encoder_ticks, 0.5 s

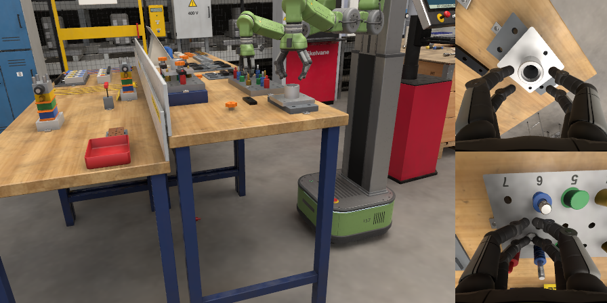R joints -10 -2 68 41 129 136 49, 543 -117 924, 1 0 -100, 1 100 0, 3, tips 19 -10 146, 18 10 147, -18 9 146, -18 -10 146. L joints 23 9 74 28 58 -145 -11, 537 390 996, 0 0 -100, -69 72 0, 56, tips 18 36 146, 18 -36 146, -18 -36 146, -18 36 146. Torso joints 737. Base. Camera 1121 1596 1225, -24 -90 -37, -96 27 -4
1935,2030,2821,2513,3514,3595,2608,3,19,-10,146,18,10,147,-18,9,146,-18,-10,146,2308,2147,2893,2370,2708,396,1923,56,18,36,146,18,-36,146,-18,-36,146,-18,36,146,737,0,0,2048

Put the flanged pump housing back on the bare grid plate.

1969,1999,2841,2523,3510,3601,2571,3,19,-10,146,18,9,147,-18,9,147,-18,-10,147,2307,2148,2892,2369,2708,396,1923,56,18,36,146,18,-36,146,-18,-36,146,-18,36,146,737,0,0,2048
